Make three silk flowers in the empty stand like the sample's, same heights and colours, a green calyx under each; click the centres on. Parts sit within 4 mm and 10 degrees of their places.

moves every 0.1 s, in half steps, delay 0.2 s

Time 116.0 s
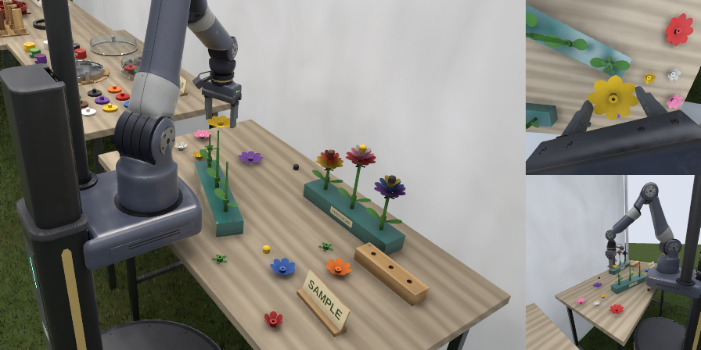C530 R481669614500600500415500553078e456551556

R473504462
R481506475
R490508485
R497508494
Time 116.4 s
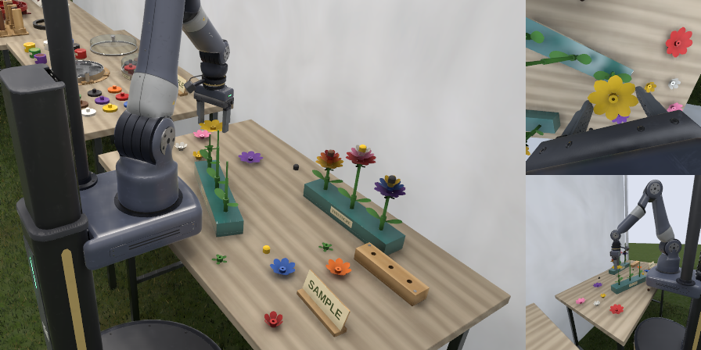C530 R474669606500600500415500553078e453549551

R500510498
R500512498
R500512498
R500508498
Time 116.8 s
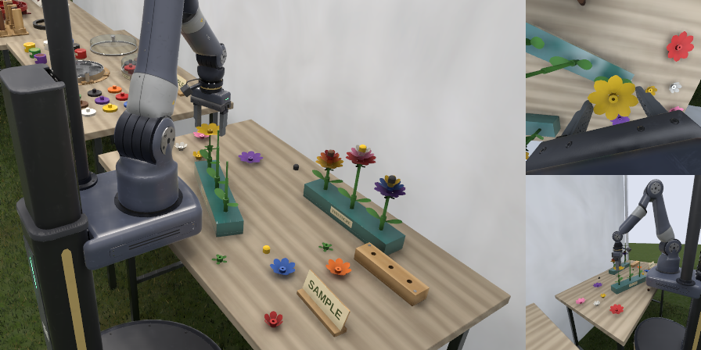C530 R473672605500600500415500553078e454549553

hold
hold
hold
R502514498
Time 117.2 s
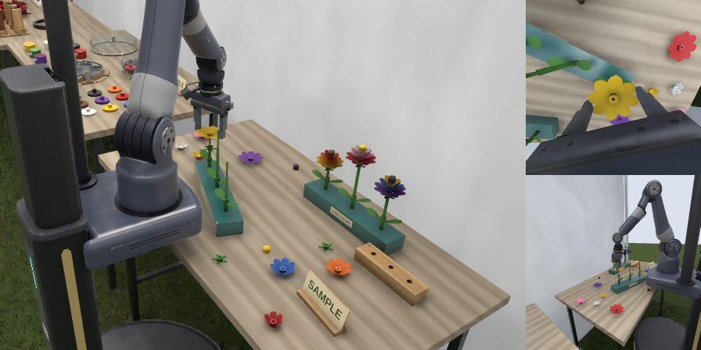C530 R473673605500600500415500553078e454550554

R502532498
R500538498
R500532498
R500520498
R500510498500500500509
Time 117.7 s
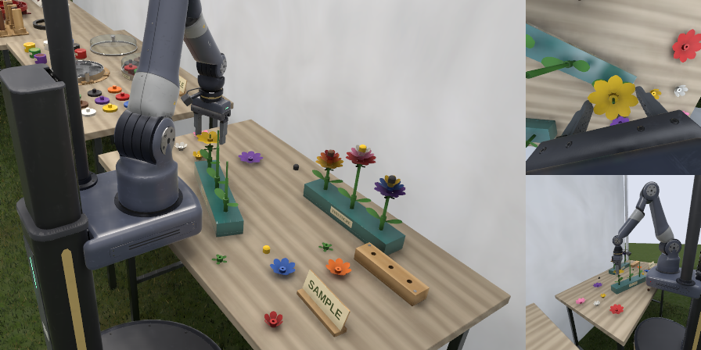C530 R473680605500600500415500553078e456552559

hold
hold
hold
hold
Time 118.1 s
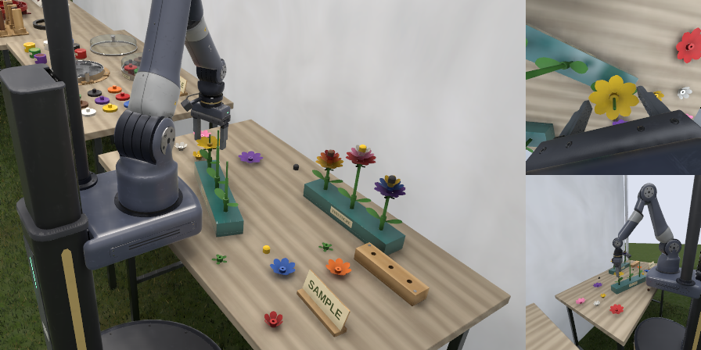C530 R473682605500600500415500553087e457553560

hold
R500472498
R500446498502500500497
R507438493
R517446482
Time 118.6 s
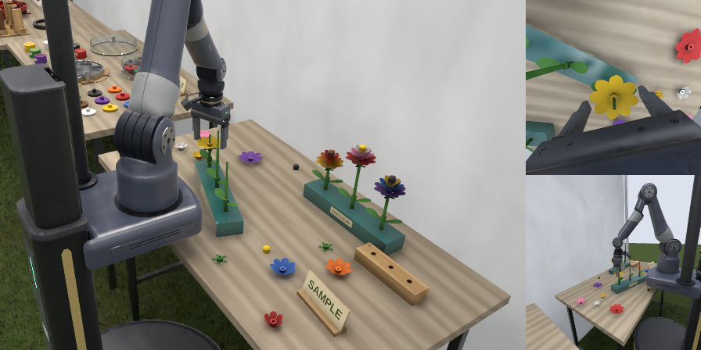C530 R473678605500600500415500553087e455551556

R538468459498506500497
R557490437498512500500
R571506423500514500497
R575514421500514500500
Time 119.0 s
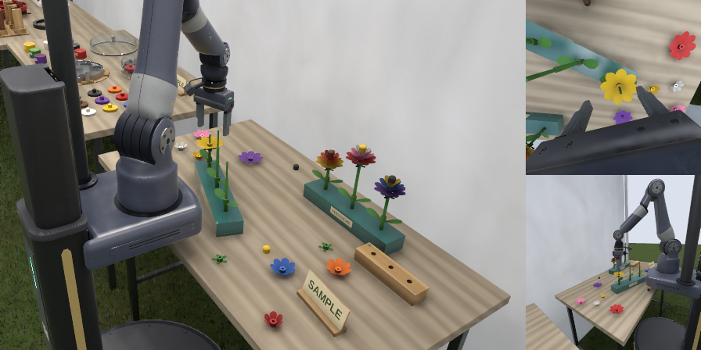C530 R479669599500600500416500555081e455547546

R576522419500516500497
R576524419500518498500
R576524419498520498500
R576526419498520498500
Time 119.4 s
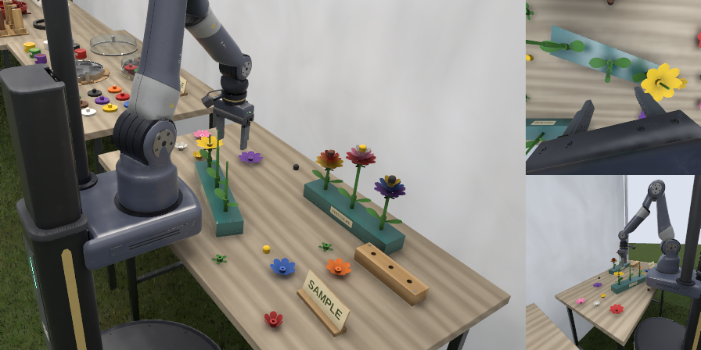C530 R494672582499600501423499564075e461547541

R576528417498520500500
R576528419500520500500
R575528421500520498500
R576528419498520498500
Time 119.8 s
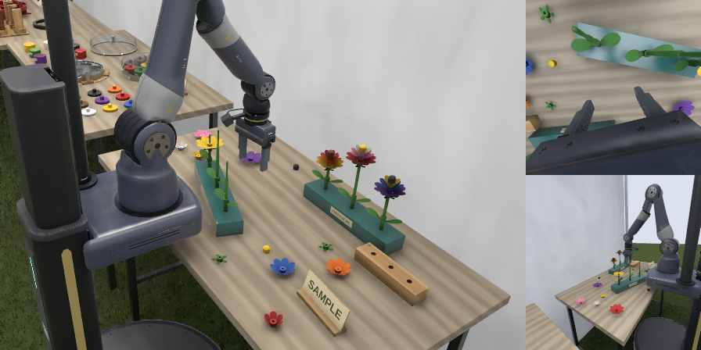C530 R510678564499600501434499575075e471549538

R576526419498522498500
R575528421498522498500
R577528422498520500500
R577528420498520500500
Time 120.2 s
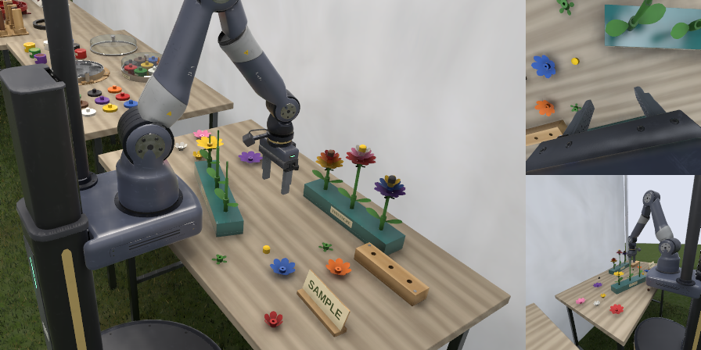C530 R525684546500600501446499584075e484554532

R576528419500520498500
R576530419500520498500
R575532421498518500500
R573532423498516500500
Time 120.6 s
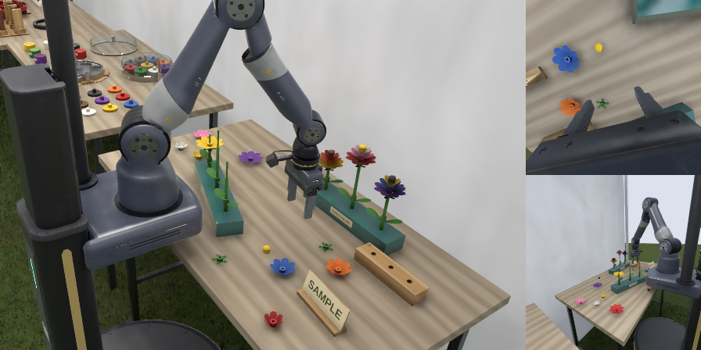C530 R541690528499600501459499591075e497561524

R573534423498516498500
R566536428500514498500
R552536442500512498500
R535534462498508500500
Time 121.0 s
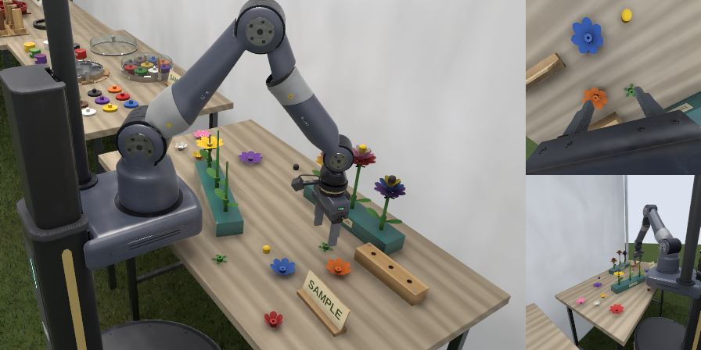C530 R556697511500600501471499596075e508571515

R517520482498504500500
hold
hold
hold
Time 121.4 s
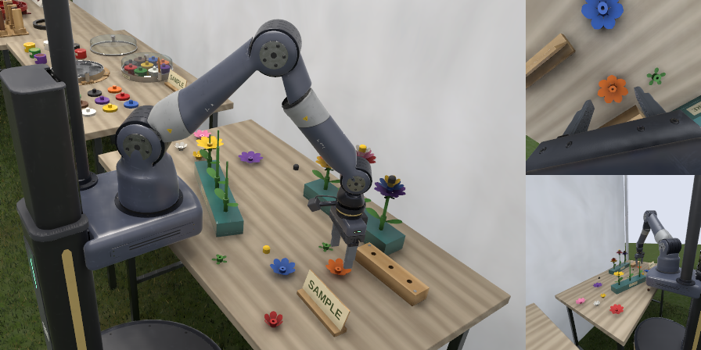C530 R562703504499600500476499597075e512576512

hold
hold
R498500502
R497500504
hold
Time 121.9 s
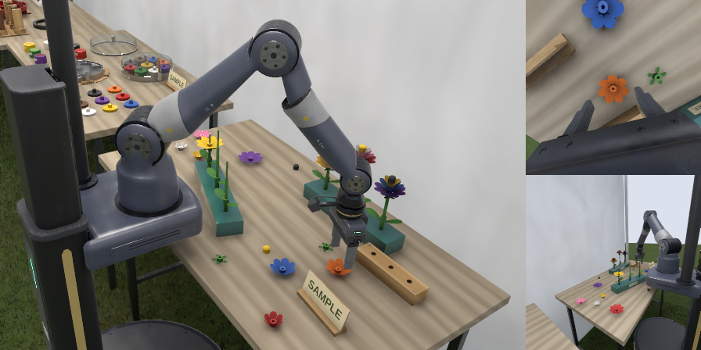C530 R562703504500600500476500597075e512576512

hold
R498498500
hold
R498508500
R498526498
R498534498
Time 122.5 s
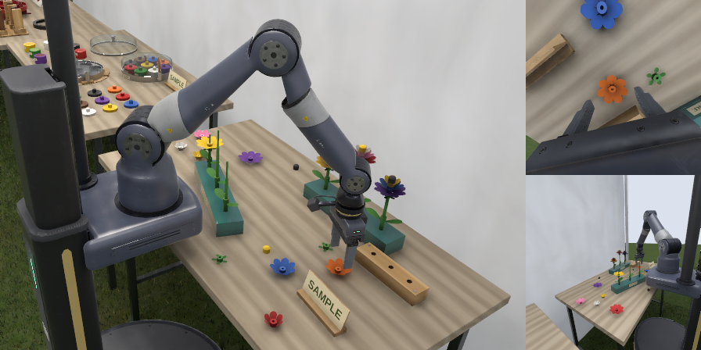C530 R562704504500600500476500597075e512576512

R498534498
R498526500
R498518500
R498510500
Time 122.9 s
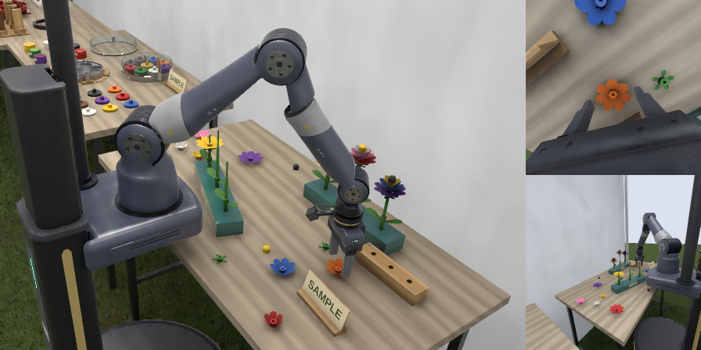C530 R562711504499600500476500597075e516581511

R498506500
hold
hold
R498498500500500498497
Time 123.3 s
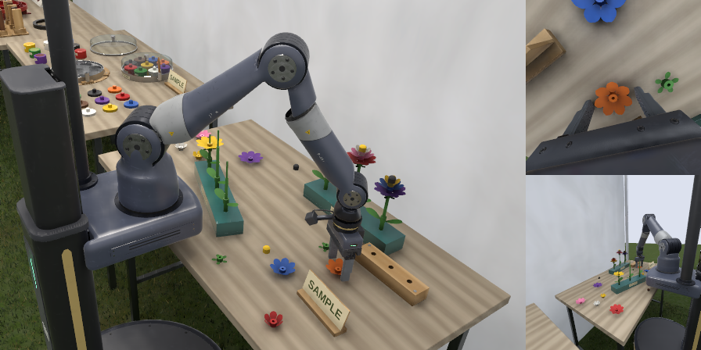C530 R562713504500600500476500597075e517582511

hold
R498498500500500500497
hold
R500500500500500500497
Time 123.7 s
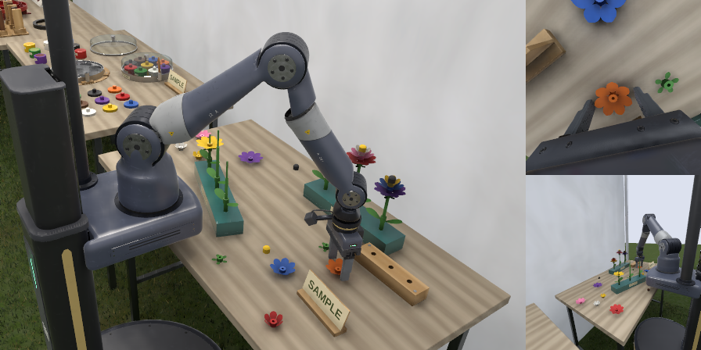C530 R561713504500600500476500597069e516582511

hold
R498498500500500500497
R498498500
R498498500500500500497
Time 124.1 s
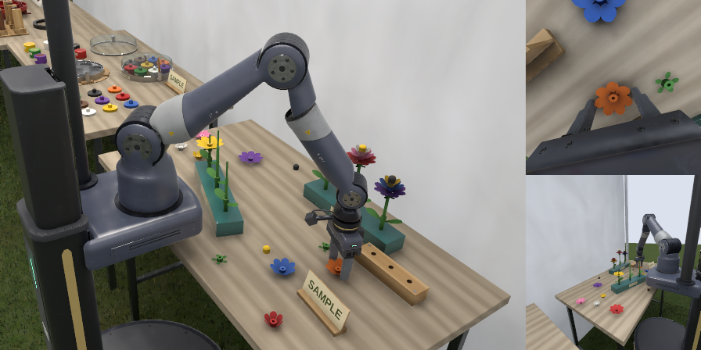C530 R562713504500600500476500597063e517582511

hold
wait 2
R498480502
R493458507
R478450527500494500500
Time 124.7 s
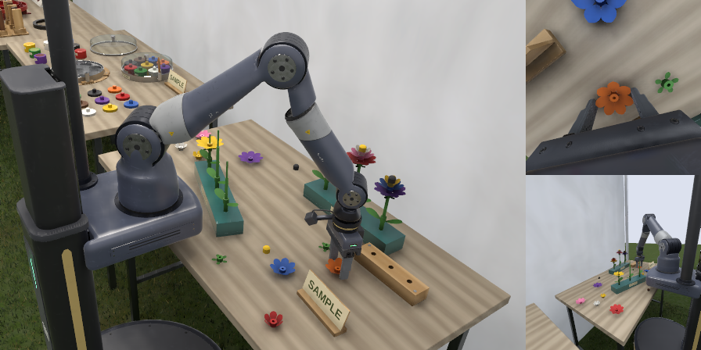C530 R561711504500600500476500597063e516581511

R461452549500490500500
R446458567500488500500
R439462575500486500500
R437468578500486500500
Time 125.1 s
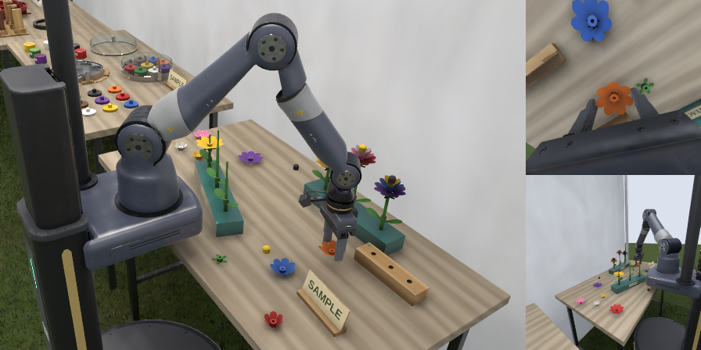C530 R554701514500600500470500595063e508571517

R437470580500486500500
R435472580500484500500
R437474578502484500500
R435474580502484502500
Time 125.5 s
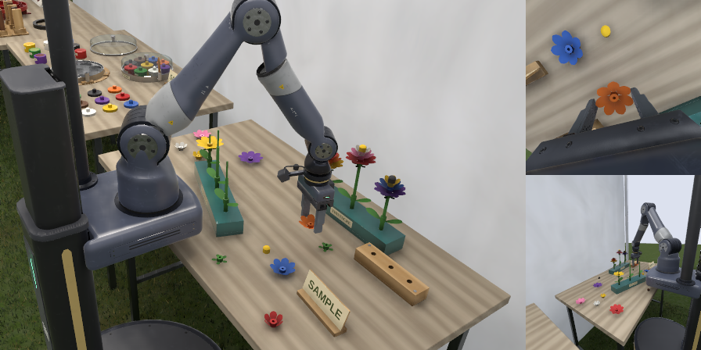C530 R542694532501600499459501591063e498562528

R435474580502482502500
R435474580500482500500
R435476580500482500500
R435476580502482502500
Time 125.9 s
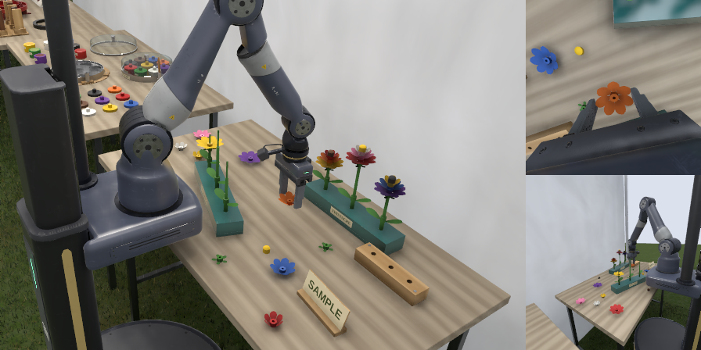C530 R528689550501600500448501585063e488557537

R437474578502482502500
R437474580502482500500
R435474580502482500500
R435472580502482500500
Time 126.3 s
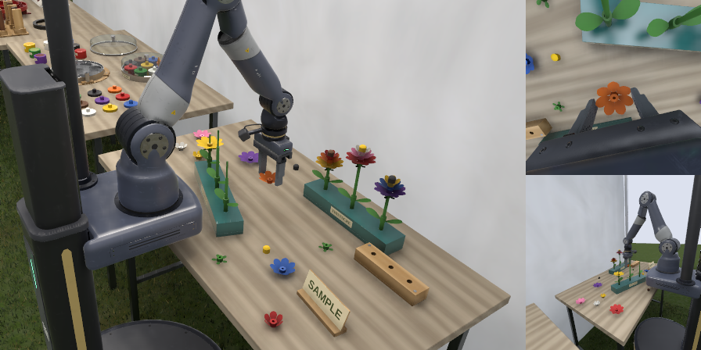C530 R515684568500600500437501578063e477553544

R435472578500484502500
R435472578500484502500
R437472578502484502500
R437470578502484500500
